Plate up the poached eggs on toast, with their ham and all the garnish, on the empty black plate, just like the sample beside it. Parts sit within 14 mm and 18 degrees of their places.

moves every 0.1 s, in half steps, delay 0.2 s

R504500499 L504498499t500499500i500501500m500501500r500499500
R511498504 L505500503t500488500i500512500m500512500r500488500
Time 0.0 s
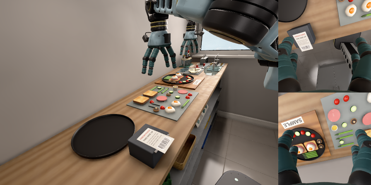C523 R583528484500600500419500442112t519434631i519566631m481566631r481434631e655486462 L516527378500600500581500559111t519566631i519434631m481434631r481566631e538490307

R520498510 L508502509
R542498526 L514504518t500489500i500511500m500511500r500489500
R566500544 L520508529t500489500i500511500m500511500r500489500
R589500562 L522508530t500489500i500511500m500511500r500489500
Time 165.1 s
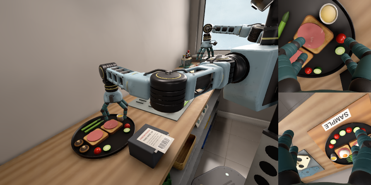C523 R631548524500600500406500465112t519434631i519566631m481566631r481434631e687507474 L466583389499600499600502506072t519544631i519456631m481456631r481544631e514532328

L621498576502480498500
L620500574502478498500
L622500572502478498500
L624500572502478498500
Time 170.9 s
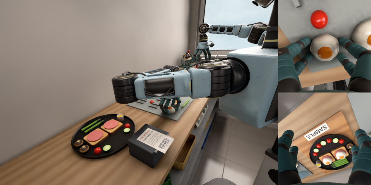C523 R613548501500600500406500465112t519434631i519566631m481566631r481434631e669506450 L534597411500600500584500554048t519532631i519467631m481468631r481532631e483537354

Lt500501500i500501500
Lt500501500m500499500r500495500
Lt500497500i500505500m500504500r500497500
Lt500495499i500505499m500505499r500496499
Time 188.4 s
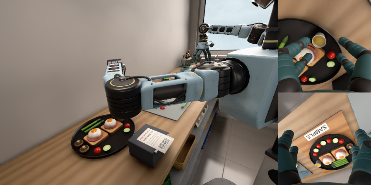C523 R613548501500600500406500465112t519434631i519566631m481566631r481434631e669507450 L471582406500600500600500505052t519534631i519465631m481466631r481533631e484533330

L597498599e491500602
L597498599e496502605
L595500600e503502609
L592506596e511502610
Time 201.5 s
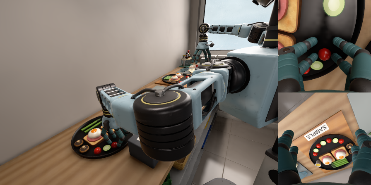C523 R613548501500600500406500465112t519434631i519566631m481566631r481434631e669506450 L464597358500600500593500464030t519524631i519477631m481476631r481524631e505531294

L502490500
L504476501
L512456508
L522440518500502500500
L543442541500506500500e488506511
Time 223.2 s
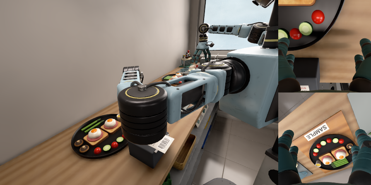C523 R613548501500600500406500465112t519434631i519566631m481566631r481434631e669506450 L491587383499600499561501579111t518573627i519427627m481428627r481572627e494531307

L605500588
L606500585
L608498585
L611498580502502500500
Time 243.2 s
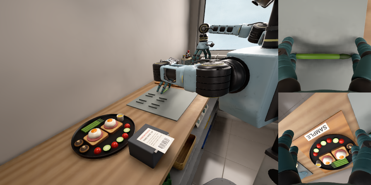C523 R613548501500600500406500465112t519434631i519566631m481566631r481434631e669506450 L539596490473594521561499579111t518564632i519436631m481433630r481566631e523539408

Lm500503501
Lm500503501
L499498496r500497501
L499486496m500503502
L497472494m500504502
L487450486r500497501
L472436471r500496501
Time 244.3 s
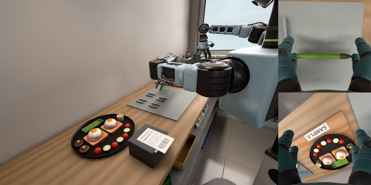C523 R613548501500600500406500465112t519434631i519566631m481566631r481434631e669506450 L534585485473594522561499579111t518565631i519434631m481434631r481567631e512534402

L397498398
L399500397m500505502r500495502
L397500398
L399500399
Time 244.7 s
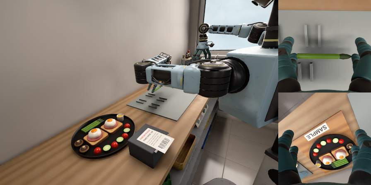C523 R613548501500600500406500465112t519434631i519566631m481566631r481434631e669506450 L516584469473594522561499579111t518565631i519434631m481434631r481566630e495534386

L397500400r500495502
L397500398
L397500398m500505501
L399500399r500494502
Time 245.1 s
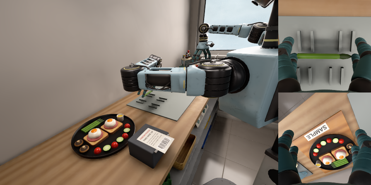C523 R613548501500600500406500465112t519434631i519566631m481566631r481434631e669506450 L499584453473594522561499579111t518565631i519434631m481434631r481566631e486534366

L399500399
L399500399
L399500399
L399498401m500505502r500494503
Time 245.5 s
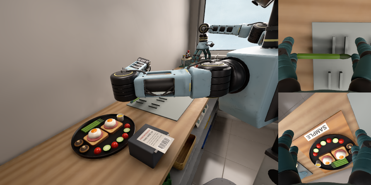C523 R613548501500600500406500465112t519434631i519566631m481566631r481434631e669506450 L481584436473594522561499579111t518565631i519434631m481434631r481566631e482534346

L401498401
L401498401
L401498401498498502500r500494502
L401498401
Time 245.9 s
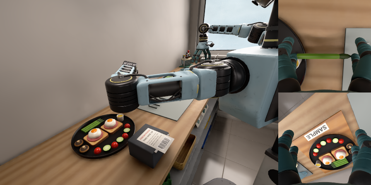C523 R613548501500600500406500465112t519434631i519566631m481566631r481434631e669506450 L463584420474594522561499579111t518565631i519434631m481434631r481566631e484533329

L399498401e520500443
L401500401e518502454
L407508408m500505503e514504465
L416520416e511500473
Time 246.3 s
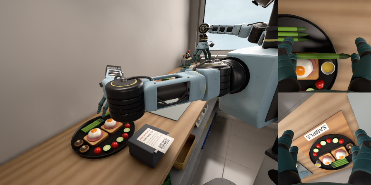C523 R613548501500600500406500465112t519434631i519566631m481566631r481434631e669507450 L445584403473594521561500579111t518565631i519434631m481434631r481565631e488532318

L439538437m500506503e506500487
L461554459e501502494
L481554477m500506502r500495501e500504500
L494544489
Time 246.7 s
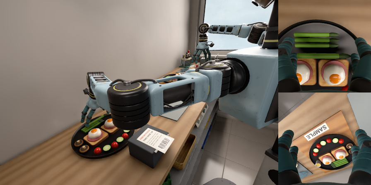C523 R613547501500600500406500465112t519434631i519566631m481566631r481434631e669506450 L432589390473594521561500579111t518565631i519434631m481434631r481565631e490532315

L501526496
hold
Lm500506501
hold
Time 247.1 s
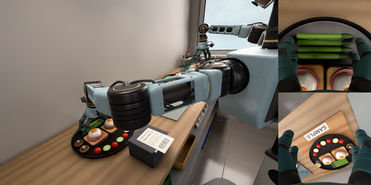C523 R613548501500600500406500465112t519434631i519566631m481566631r481434631e669506450 L430596388473594521561500579111t518565631i519434631m481434632r481566631e490533315

L502498500r500494502
hold
Lt500507496i500494496m500498498r500502499
Lm500496497r500503498
Lm500496497r500504498
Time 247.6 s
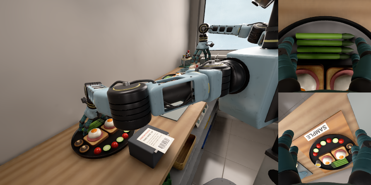C523 R613548501500600500406500465112t519434631i519566631m481566631r481434631e669506450 L430596388473594521561500579111t518567631i519434631m481434630r481566631e489533315

Li500497499m500496498r500504498
Lm500496499
Lr500503499
L502492500
L502480500
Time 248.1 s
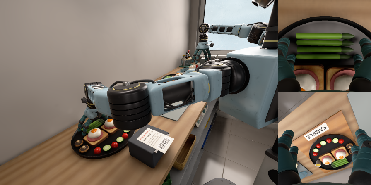C523 R613548501500600500406500465112t519434631i519566631m481566631r481434631e669506450 L430596388473594521561500579111t518572627i519428628m481428628r481571628e489533315

L504462499
L506442497
L513426495497500496500
L523414491495500493500
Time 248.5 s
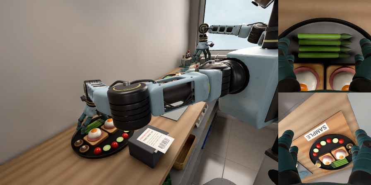C523 R613548501500600500406500465112t519434631i519566631m481566631r481434631e669506450 L430591388473594521561500579111t518572627i519428628m481428627r481572628e490532314

L538408486491500487500
L555406481486500482500
L573406478484500479500
L584406473481500473500
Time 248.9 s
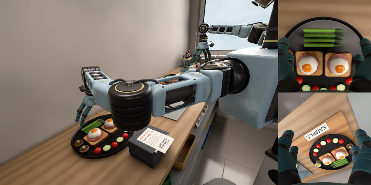C523 R613548501500600500406500465112t519434631i519566631m481566631r481434631e669506450 L435577386478596517561500579111t518572627i519428628m481428627r481572628e490531314

L584410473481500473500
L581416474481500473500
L567432477483500477500
L550450482486500482500
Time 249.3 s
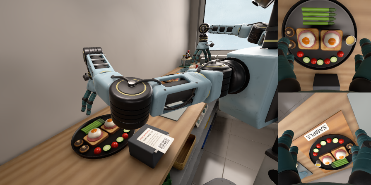C523 R613548501500600500406500465112t519434631i519566631m481566631r481434631e669506450 L449562382492599507561500580111t518572627i519428628m481428627r481572628e490531315

L533470490
hold
hold
hold
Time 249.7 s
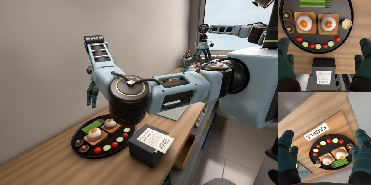C523 R613548501500600500406500465112t519434631i519566631m481566631r481434631e669506450 L455555379499600501561500580111t518572627i519428628m481428627r481572628e489530316

hold
hold
L504498499
L506498501
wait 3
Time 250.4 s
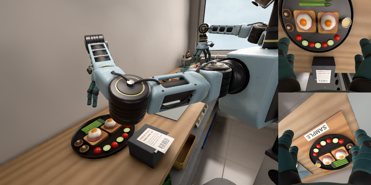C523 R613548501500600500406500465112t519434631i519566631m481566631r481434631e669506450 L456555379500600500561500580111t518572627i519428628m481428627r481572628e489530317

hold
hold
hold
hold
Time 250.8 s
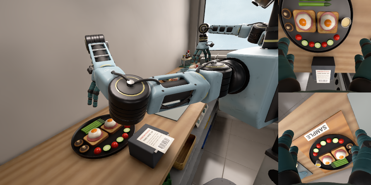C523 R613548501500600500406500465112t519434631i519566631m481566631r481434631e669506450 L456555379500600500561500580111t518572627i519428628m481428627r481572628e489530317

hold
hold
hold
hold
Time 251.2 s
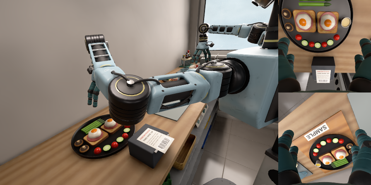C523 R613548501500600500406500465112t519434631i519566631m481566631r481434631e669506450 L456555379500600500561500580111t518572627i519428628m481428627r481572628e489530317

done
